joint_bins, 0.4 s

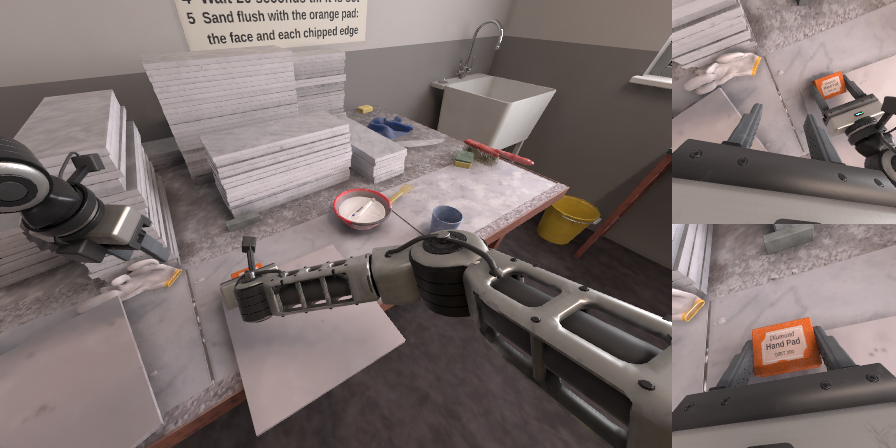R joints 66 -10 -109 67 18 -52 87, 499 184 831, 68 35 -64, 45 -89 0, 73. L joints 45 70 -39 122 69 -89 38, 427 309 1001, 34 -3 -94, -9 -100 0, 55. Torso joints 445. Base. Head -2 42. Camera 124 -3 1326, 75 -3 -66, -4 -100 0

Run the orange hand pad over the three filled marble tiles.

126 130 131 128 126 129 124 164 129 127 128 127 128 127 128 128 128 128 128 128 128 128
